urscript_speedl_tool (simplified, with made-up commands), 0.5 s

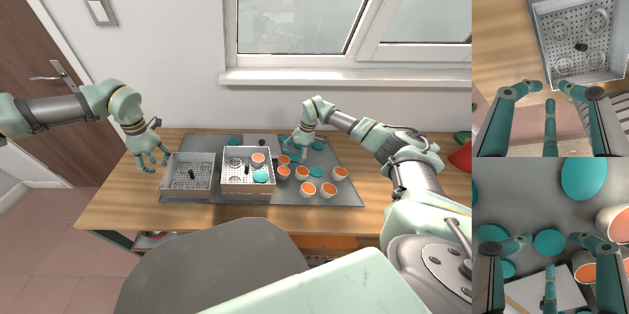R 287 535 523, 0 100 0, -83 0 -55, 67, tips 0 -42 146, 36 21 146, -36 21 147. L -278 417 358, 0 100 0, 96 0 29, 30, tips 0 23 147, 20 -12 147, -20 -11 146. Base. Camera 1296, 0 73 69, 100 0 0

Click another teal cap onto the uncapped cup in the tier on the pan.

right: speedl(in_tool([0.001, 0.001, 0.025, 0.00, 0.00, 0.00]), a=5)
right: rq_move(161)
right: set_thumb([0.000, 0.017, 0.000])
right: set_index([-0.014, -0.007, 0.000])
right: set_middle([0.014, -0.009, 0.000])
left: speedl(in_tool([0.000, 0.000, 0.000, 0.00, 0.00, 0.00]), a=5)
left: rq_move(200)
left: set_thumb([0.000, 0.000, 0.000])
left: set_index([0.000, 0.000, 0.000])
left: set_middle([0.000, 0.000, 0.000])
set_base([0.000, 0.000, 0.000])
